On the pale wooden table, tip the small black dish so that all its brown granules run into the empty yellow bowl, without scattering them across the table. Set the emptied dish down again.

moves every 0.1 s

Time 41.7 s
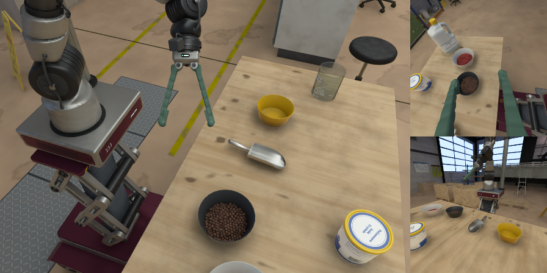C548 R491621367500574432400501501096e419517418

R498500500500500500460
R500501501500499500460
R502504501500497501460
R505510501499494502473
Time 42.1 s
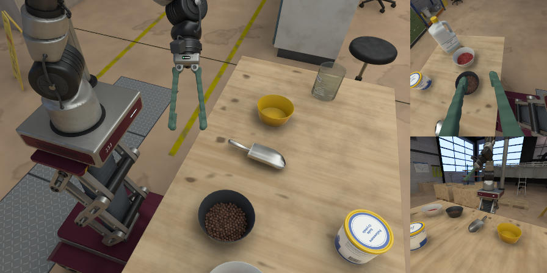C548 R492623367501574432400499497050e420517418

R509517502499490502500
R514522502499486502500
R516526503499484503500
R518529503499483504500
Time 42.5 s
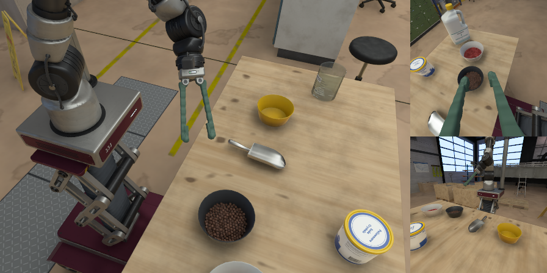C548 R497632367511573432402495480048e427519419

R518529503498483504500
R518529503498482503500
R518529504499482503500
R518529504499482504500
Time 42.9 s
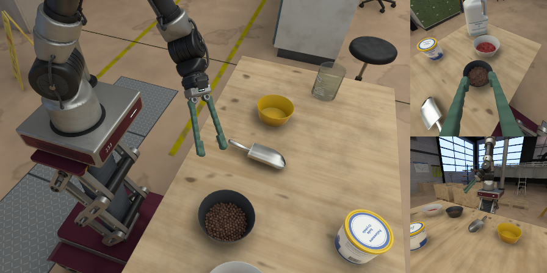C548 R506645368524572435411489455048e439524420

R518529503499483504500
R518530503499483503500
R517530502499482503500
R516530501499482504500
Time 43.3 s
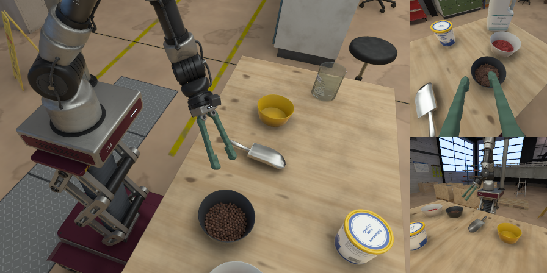C548 R516660369537573442429481432048e452530419

R515529501499483503500
R513527500499485503500
R510522499499487502500
R506516498500490501500
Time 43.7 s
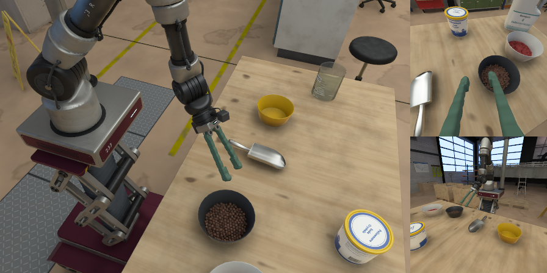C548 R521670369544574449445477420048e462538412

R503510499500494501500
R501505500500496501500
R499501501500498500500
R498499500
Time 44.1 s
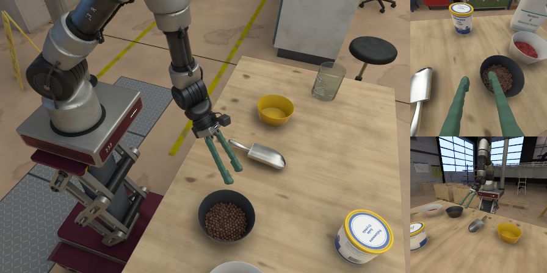C548 R522673368546574452450477416048e464540409

hold
hold
hold
hold
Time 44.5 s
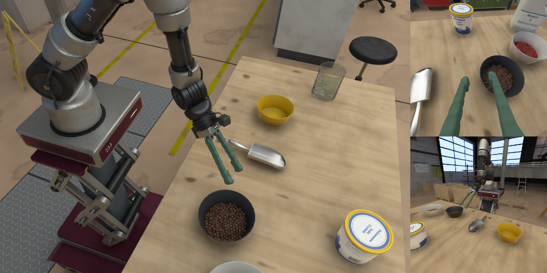C548 R522673368546574452450477416048e464540409

R497499500
R497499500
R497499500
hold
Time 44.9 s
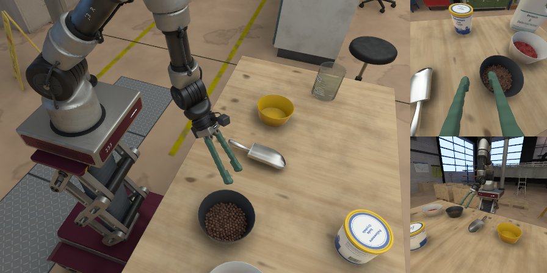C548 R522673368546574452450477416048e464540409

hold
R499504498
R501509495
R503516491
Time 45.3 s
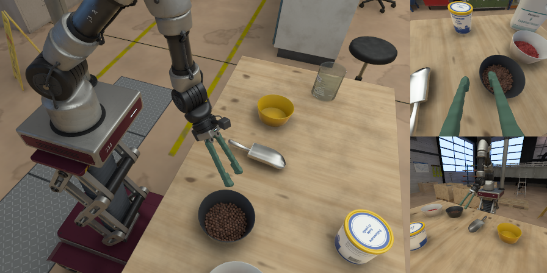C548 R523676366546574452450477416048e465541407

R504522488
R505525488
R505525488
R504521490
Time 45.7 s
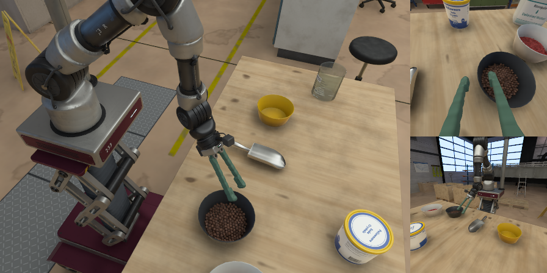C548 R526687361546574452450477417048e473550401

R502516493
R501511495
R500507497
hold
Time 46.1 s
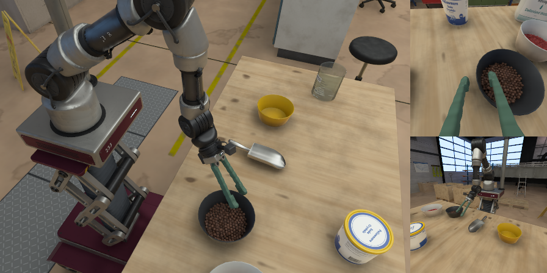C548 R527691359546574452450477417048e477556398

R498500500
R498499500
hold
R498500500500500500460
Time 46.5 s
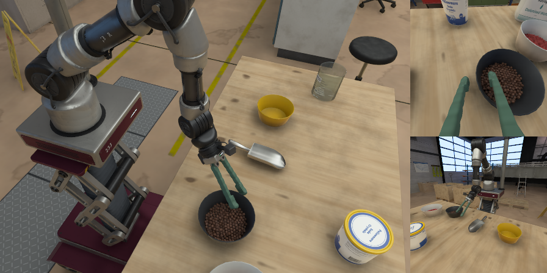C548 R527691359546574452450477417047e477556397

R498500500500500500460
R498499500500500500460
R499499500500500500479
hold
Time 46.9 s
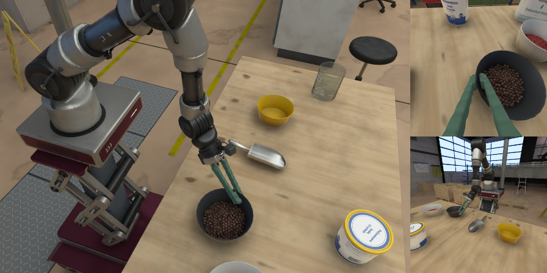C548 R527691359546575452450477416002e477556397

hold
R498498501
R498494501
R498489501
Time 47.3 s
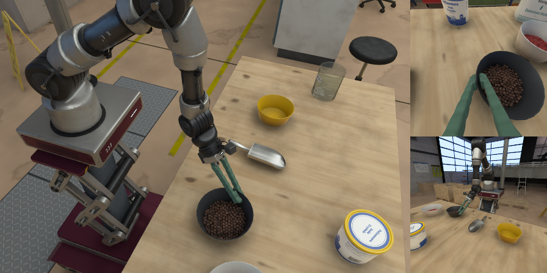C548 R527690359546575452450477416002e476555398

R499480504
R500472508
R500466517499498500500e489482526
R501461527499497500500e486480532
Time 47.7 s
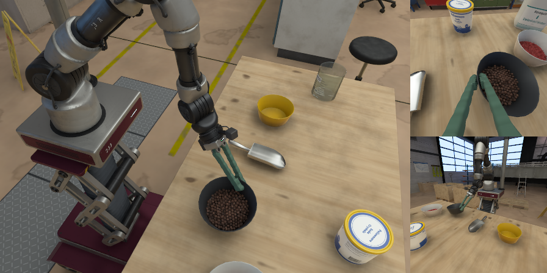C548 R528678365548575453452478415002e470546404

R501463537499494500500e485482532
R501469543499492500500e487487529
R501475548499490500500
R502480551499488501500
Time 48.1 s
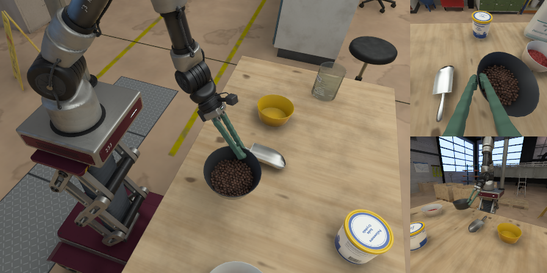C548 R529666381553574459461477411002e459535416

R501484552499487501500
R501486554500487500500
R501489553500488500500
R501491555499487500500
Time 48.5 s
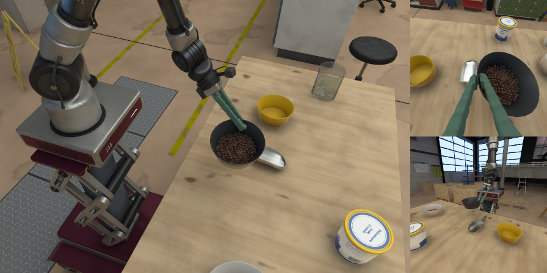C548 R531660408560575471482477404002e452531425

R501493555499487500500
R501494555500487500500
R501496554501487500500
R500497554502487501500
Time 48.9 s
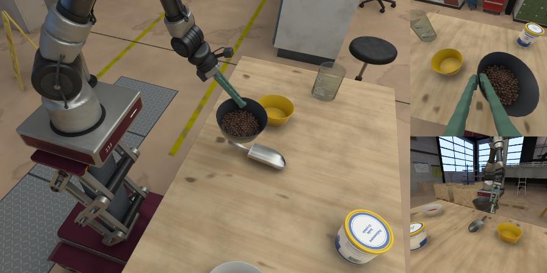C548 R533658428564575482498477403002e449530431

R500496556504486504500
R499495555506487507500e504505511
R499495554508487509500e506506511
R500496553509487508500e510508508
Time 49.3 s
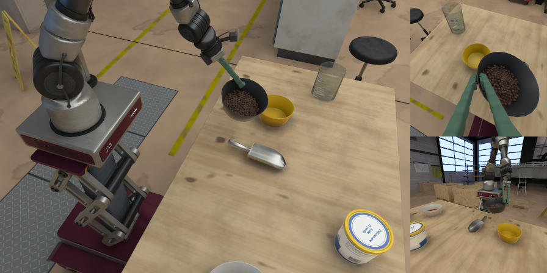C548 R534657453558581502520488403002e447529436

R501496552510487508500
R500497552511487508500
R500497550511487507500
R501499546511488506500
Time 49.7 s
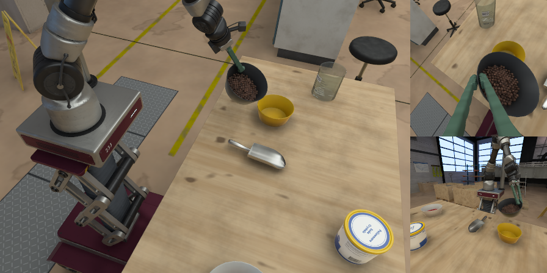C548 R535656476546585526539507408002e450532438

R501500539510490506500
R501500532508492504500
R500500522506495502500
R499500513504497501500
